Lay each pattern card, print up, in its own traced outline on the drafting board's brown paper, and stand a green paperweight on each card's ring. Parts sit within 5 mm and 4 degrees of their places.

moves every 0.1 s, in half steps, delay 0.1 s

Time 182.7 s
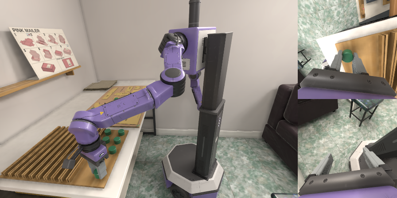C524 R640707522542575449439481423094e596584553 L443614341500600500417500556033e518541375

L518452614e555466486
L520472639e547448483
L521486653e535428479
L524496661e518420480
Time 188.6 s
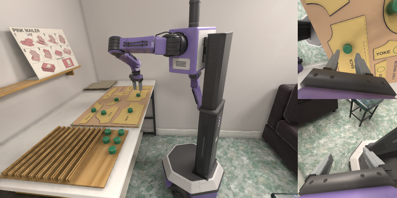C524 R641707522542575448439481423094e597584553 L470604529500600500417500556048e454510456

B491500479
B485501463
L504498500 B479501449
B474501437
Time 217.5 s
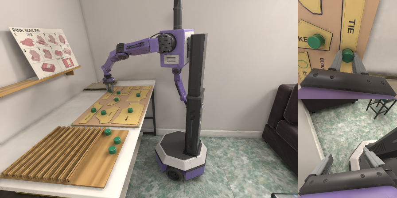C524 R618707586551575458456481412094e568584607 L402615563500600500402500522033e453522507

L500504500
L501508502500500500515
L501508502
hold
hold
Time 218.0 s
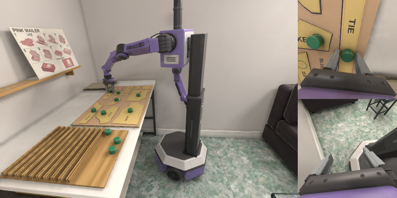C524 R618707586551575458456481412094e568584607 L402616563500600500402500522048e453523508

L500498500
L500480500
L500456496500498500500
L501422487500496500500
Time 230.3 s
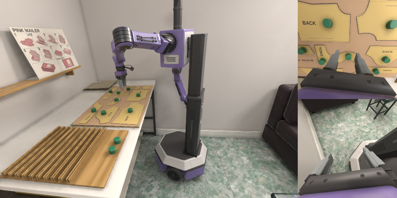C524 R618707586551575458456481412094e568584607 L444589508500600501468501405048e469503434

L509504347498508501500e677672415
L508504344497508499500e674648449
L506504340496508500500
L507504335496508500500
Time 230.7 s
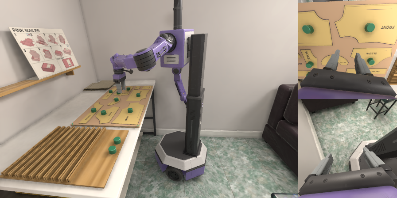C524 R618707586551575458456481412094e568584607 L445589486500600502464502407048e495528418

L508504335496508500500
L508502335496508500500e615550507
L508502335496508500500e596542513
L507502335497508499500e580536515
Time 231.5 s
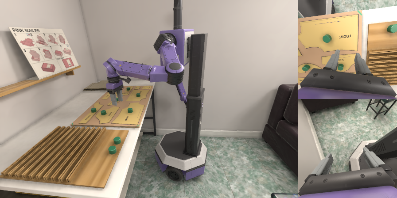C524 R618707586551575458456481412094e568584607 L446589437500600501456501410048e528545419

L507500337497508499500e510492498
L507500337498508501500e499498498
L507500337498508501500e487504501
L506504340498508501500e476506499
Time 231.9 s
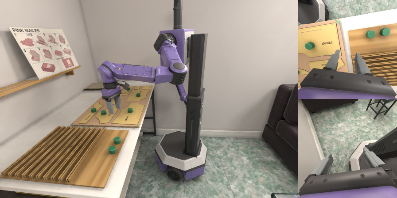C524 R618707586551575458456481412094e569584607 L447590413500600501453501412048e530545419

L506510344497508499500e465506499
L505522353497508499500e457506500
L506540366e451510502
L506560381498506501500
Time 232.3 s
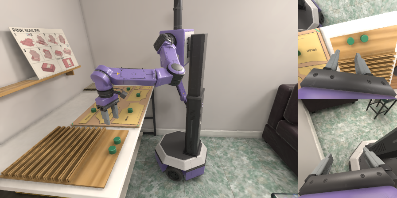C524 R618707586551575458456481412094e568584607 L447591390500600501449501414048e525546419

L505580407
L503588434
L503582460e474516511
L502564478e483516511
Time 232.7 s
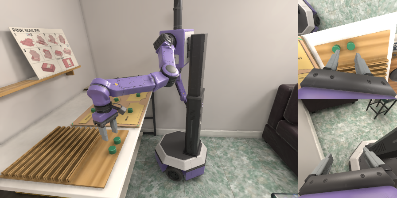C524 R618707586551575458456481412094e568584607 L448601374500600501447501415048e518547420

L503540490
hold
L501508497
hold
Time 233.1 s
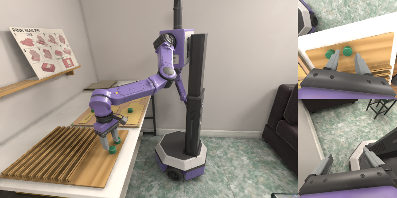C524 R618707586551575458456481412094e569584607 L448609372500600500447500415048e516549421

hold
hold
L498518501
L498536501
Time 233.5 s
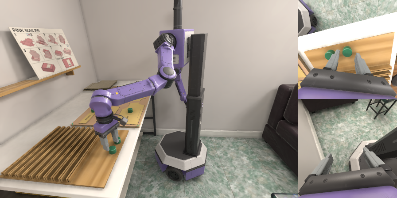C524 R618707586551575458456481412094e569584607 L448610372500600500447500415048e516549421

L498548501
L498548501
L500534500
hold
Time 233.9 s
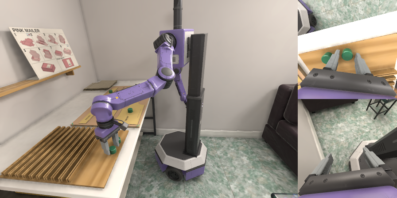C524 R618707586551575458456481412094e569584607 L448616372500600500447500415048e515550422

L500506500
L500502500500500500460
L500500500500500500460
L500500500500500500464
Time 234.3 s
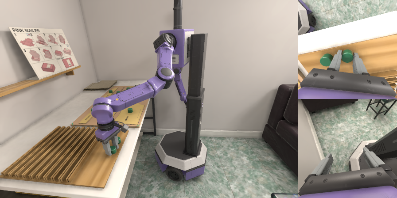C524 R618707586551575458456481412094e569584607 L448618372500600500447500415033e514550422

hold
L500496500e499506503
L500480500e504502500
L500460504e510498498
L502438521e526494494
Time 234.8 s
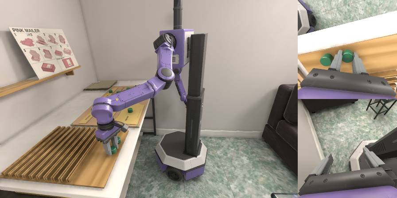C524 R618707586551575458456481412094e568584607 L448617372500600500447500415033e514551422

L505428545e543496495
L507436581
L511452612e574486491
L511472638e580464485
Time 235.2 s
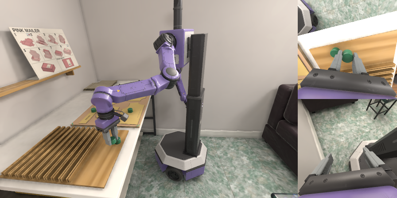C524 R618707586551575458456481412094e568584607 L448607379499600499447499415033e520550421

L514486652e574436474
L515494660e559416470
L517500664e541408468
L518502666
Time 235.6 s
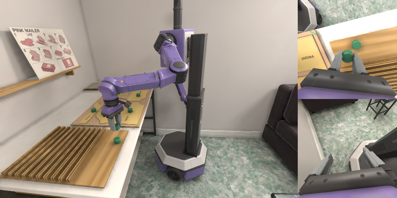C524 R618707586551575458456481412094e568584607 L450604400499600498447498415033e531544419

L518504666
L518502666e501472491
L517500664e491482493
L516500662e478490494
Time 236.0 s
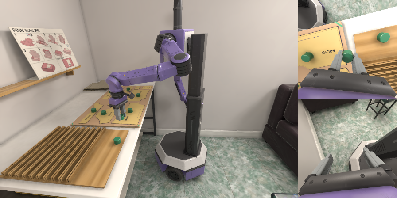C524 R618707586551575458456481412094e568584607 L452605425500600499447499415033e534534415

L516500662e462488492
L516500662e446486490
L516500662e429486490
L515498660e411486493
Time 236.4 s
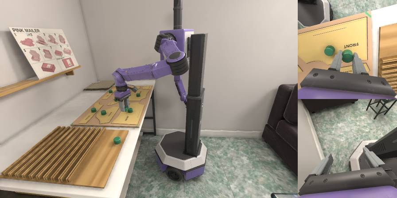C524 R618707586551575458456481412094e568584607 L454605449500600499447499415033e530532414

L515498660e390486499
L513498661
L513498661
L513498661
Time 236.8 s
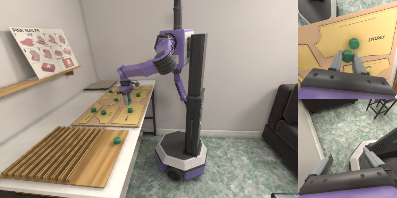C524 R618707586551575458456481412094e568584607 L456605473500600499447499415033e515530413

L515498660
L516498657
L516498656
L516498656
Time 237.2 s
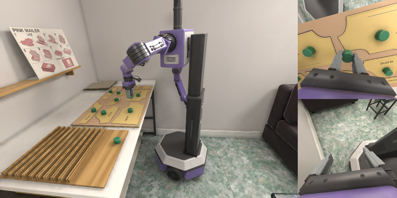C524 R618707586551575458456481412094e568584607 L458605497500600499447499415033e485519421

L516500657
L516500662
L517500664
L518498666e431478681
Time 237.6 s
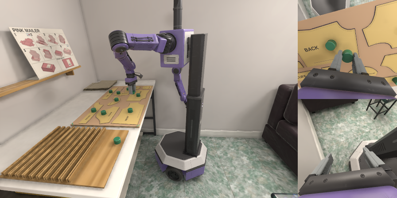C524 R618707586551575458456481412094e568584607 L460605520500600499447499415033e459505447

L517498664e453494670
L517498664e469504664
L517498664e483508656
L517498664e496516655
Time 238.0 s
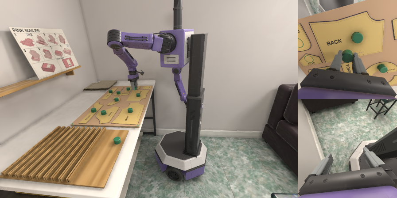C524 R618707586551575458456481412094e568584607 L463605544500600499447499415033e450502474

L516498662e506520642
L516504656e515530638
L514512646e522534623
L512528625e525544609
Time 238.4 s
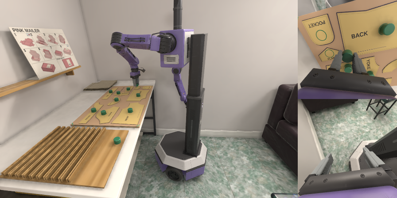C524 R618707586551575458456481412094e568584607 L465606567500600499447499415033e450505496

L509544602
L506550569
L503548540
L500532517
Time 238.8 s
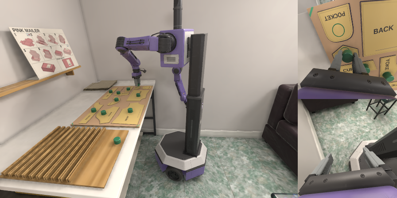C524 R618707586551575458456481412094e569584607 L467612582500600499447499415033e454512511

hold
hold
L498502501
hold
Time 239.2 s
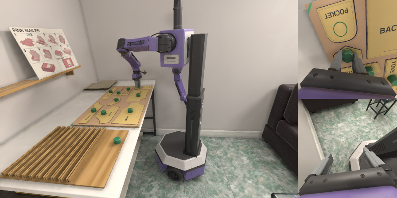C524 R618707586551575458456481412094e569584607 L466615584500600500447500415033e455515514

hold
L500504500
L500508500500500500515
L500508500
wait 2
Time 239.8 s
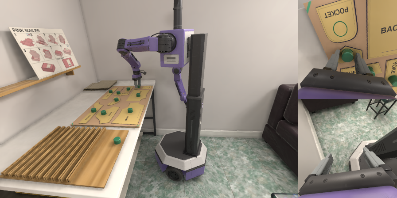C524 R618707586551575458456481412094e569584607 L466616584500600500447500415048e455515514

L500498500
L499478498
L498454496500502500500e494474485
L497420488e489454472
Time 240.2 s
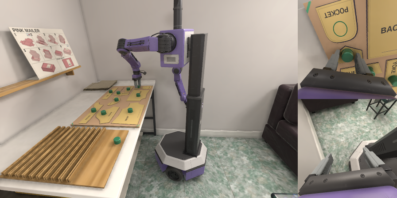C524 R618707586551575458456481412094e569584607 L466615584500600500447500415048e455515514

L495394476500504500500e486434454
L489380451500506500500e482422430
L484384424500510500500e481420406
L479408394499514498500e482434382
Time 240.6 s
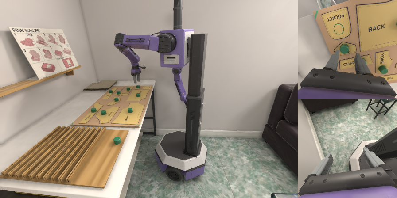C524 R618707586551575458456481412094e568584607 L465600580500600500445500417048e453506508

L476436372497516499500e485452362
L472464356497518499500e491472350
L471484348497520499500e500490345
L472494345497520499500e511500340
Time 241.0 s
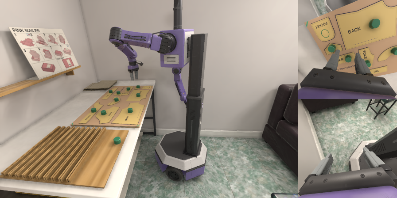C524 R618707586551575458456481412094e568584607 L461590561500600501438500421048e450498489

L473500343497520499500e523510339
L475500342498520501500e538518333
L477500341498520501500e554526331
L479502342500520500500e572536332
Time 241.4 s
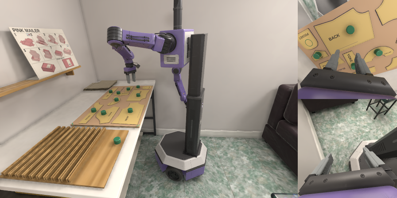C524 R618707586551575458456481412094e568584607 L457589538500600500430500428048e453498465

L479502342497520499500e589550336
L482502343497520499500
L484502343497520499500
L485502342497520499500
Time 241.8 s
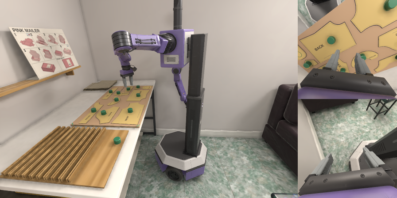C524 R618707586551575458456481412094e568584607 L453589514500600501423500436048e465505439

L488502343497520499500
L490502342497520499500e673606410
L492504341497520499500e671594437
L491504340497520499500
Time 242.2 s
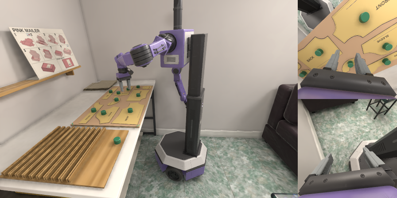C524 R618707586551575458456481412094e568584607 L451589491500600501417501444048e488520419

L493504339497520499500
L495502338497520499500
L497502337497520499500e621546500
L497502337498520501500e605542509
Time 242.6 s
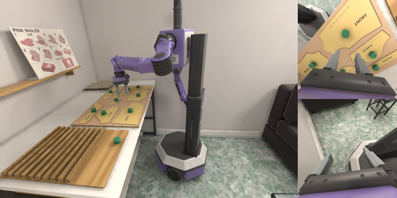C524 R618707586551575458456481412094e568584607 L449589467500600501412501453048e512531414

L498502337498520501500e590536513
L499502338498520501500e571530514
L501502338497520499500e555526514
L504502339497522499500e540524514
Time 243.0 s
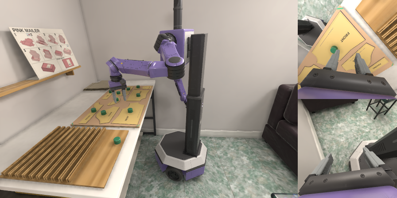C524 R618707586551575458456481412094e568584607 L449589443500600501407500463048e527537416

L504500339497520499500e527522513
L505500338498520501500e520520511
L508502339498520501500e508520510
L510510343498520501500e497520508
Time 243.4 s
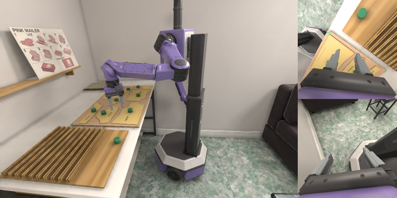C524 R618707586551575458456481412094e568584607 L449589419500600501404500473048e532541418

L510520349497520499500e486524508
L508542365497516499500
L507562385498514501500
L506584413498510501500
